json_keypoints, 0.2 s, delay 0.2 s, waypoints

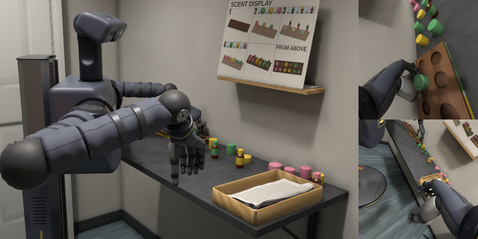R 304 -324 973, 0 0 -100, 39 92 0, 62, tips 15 9 125, 21 85 125, 4 85 126, -13 86 122, -27 88 109. L 445 562 842, 20 27 -94, -81 59 0, 41, tips 14 -20 124, 24 -76 125, 6 -76 125, -10 -43 56, -22 -42 51. Base. Camera 217 -1249 1342, 8 97 -24, 100 -8 1
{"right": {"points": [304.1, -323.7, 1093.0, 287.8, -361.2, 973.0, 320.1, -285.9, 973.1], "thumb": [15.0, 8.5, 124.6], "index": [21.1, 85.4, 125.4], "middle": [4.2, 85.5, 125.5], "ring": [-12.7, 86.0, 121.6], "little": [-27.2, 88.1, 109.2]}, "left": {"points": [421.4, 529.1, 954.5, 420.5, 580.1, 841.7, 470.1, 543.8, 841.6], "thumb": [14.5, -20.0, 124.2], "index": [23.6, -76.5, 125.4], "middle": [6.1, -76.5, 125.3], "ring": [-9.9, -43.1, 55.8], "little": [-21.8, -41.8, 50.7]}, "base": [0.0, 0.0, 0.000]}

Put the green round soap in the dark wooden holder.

{"right": {"points": [304.0, -324.1, 1093.2, 287.7, -361.6, 973.1, 320.0, -285.9, 973.3], "thumb": [15.2, 9.7, 124.6], "index": [21.1, 85.6, 125.4], "middle": [4.2, 85.6, 125.6], "ring": [-12.6, 86.2, 121.7], "little": [-27.1, 88.0, 109.2]}, "left": {"points": [422.1, 528.5, 952.6, 426.8, 575.4, 839.7, 464.8, 548.0, 839.7], "thumb": [16.5, -33.0, 122.2], "index": [22.7, -70.2, 124.5], "middle": [6.1, -70.4, 124.0], "ring": [-10.0, -43.3, 55.7], "little": [-21.2, -41.0, 51.2]}}
